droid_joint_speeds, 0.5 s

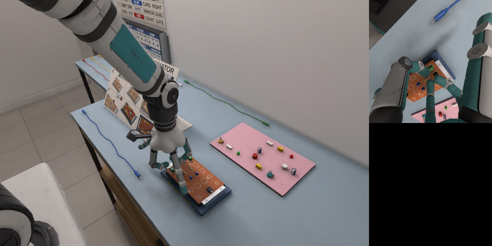R joints -16 20 128 1 32 17, 448 117 867, 0 1 -100, 100 -2 0, 15, tips 0 -16 133, 113 -36 129, 10 12 133, -9 13 133, -112 -36 129. Torso joints 653. Base. Camera 195 -317 1403, 47 64 -61, 77 -63 -7

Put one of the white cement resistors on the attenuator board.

[0.11, 0.13, -0.20, 0.00, 0.08, -0.11, 0.90, 0.000, 0.000, 0.000, 0.000, 0.000, 0.000, 0.000, 0.000, 0.000, 0.000, 0.000, 0.000, 0.000, 0.000, 0.000, 0.000, 0.000, 0.000, 0.000]
